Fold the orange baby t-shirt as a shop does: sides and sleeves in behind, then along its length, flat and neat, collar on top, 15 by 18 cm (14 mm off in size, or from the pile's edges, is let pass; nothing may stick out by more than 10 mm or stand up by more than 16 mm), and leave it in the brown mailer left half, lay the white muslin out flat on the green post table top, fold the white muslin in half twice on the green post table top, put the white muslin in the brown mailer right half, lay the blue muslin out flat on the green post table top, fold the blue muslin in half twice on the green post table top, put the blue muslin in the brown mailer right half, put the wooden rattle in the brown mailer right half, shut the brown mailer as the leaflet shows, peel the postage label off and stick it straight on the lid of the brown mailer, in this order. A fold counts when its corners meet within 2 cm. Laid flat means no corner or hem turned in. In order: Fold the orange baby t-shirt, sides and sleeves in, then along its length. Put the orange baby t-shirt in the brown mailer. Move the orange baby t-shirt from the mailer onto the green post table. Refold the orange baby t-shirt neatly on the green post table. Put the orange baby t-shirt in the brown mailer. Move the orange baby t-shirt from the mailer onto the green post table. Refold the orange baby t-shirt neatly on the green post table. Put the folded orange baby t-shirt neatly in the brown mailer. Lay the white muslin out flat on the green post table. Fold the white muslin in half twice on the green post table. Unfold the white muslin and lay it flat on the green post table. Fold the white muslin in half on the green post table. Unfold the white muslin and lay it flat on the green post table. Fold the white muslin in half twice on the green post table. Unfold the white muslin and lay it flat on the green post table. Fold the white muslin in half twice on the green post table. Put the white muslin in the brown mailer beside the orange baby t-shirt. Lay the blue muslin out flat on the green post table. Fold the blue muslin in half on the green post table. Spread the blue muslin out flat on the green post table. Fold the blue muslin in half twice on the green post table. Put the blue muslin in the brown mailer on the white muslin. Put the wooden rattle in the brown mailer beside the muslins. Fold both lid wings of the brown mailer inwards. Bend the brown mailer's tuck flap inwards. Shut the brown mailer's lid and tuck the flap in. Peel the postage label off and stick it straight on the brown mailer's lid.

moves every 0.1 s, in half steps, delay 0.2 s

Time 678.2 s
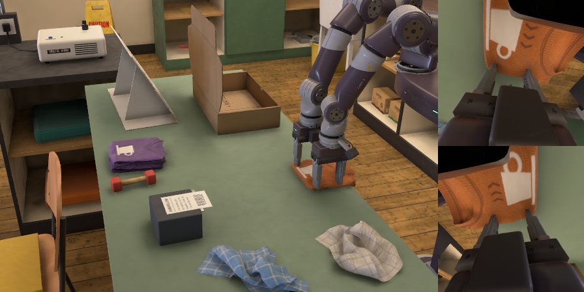C528 R569705606500600500404500473060e602590627 L577704574500600500596500528059e617591573

hold
R502498500500500500500 L502498500500500500500
hold
hold
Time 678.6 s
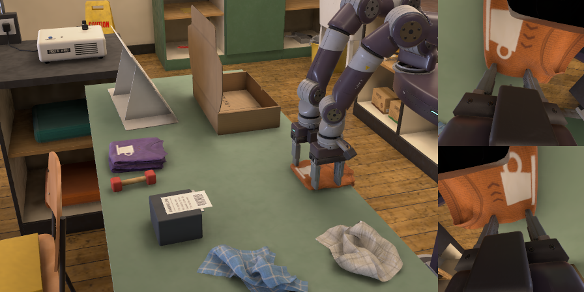C528 R568704606500600500404500473060e602590627 L577704574500600500596500528059e617590573

hold
hold
hold
R502492502 L502492502
R502480502500500502500 L502482502498500502503
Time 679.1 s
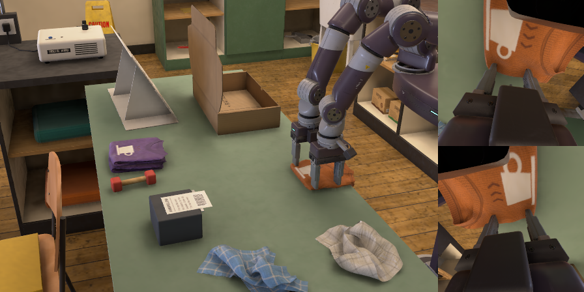C528 R568704606500600500404500473060e602590627 L577704574500600500596500528059e617590573

R502468502499500504500 L502470500499500504500
R502460500497500507503 L502462500499500504500
R502454502498500511500 L502456500496500511500
R500452502497500515500 L502452500495500515500
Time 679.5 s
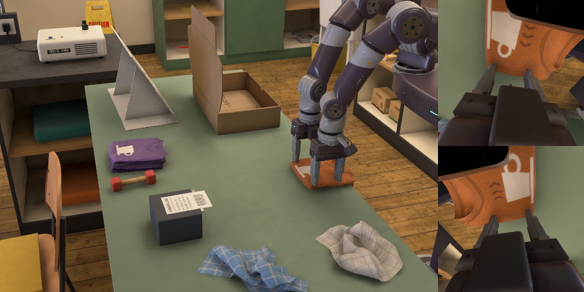C528 R568699606498600499404497473061e605584628 L577699574498600499596502528062e620585573

R500454502495500517500 L502452498495500517500
R501458504495500515500 L504458497495500515500
R501466504496500513500 L504468497496500513500
R502476502498500511500 L502476498498500511500
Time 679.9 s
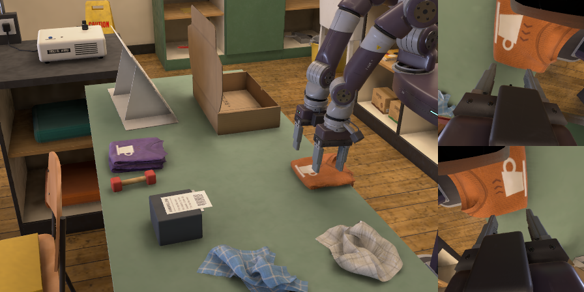C528 R568689606486599496405485473064e611575631 L577689574486599496595514528062e627576574

R502486500 L502486500
hold
hold
hold
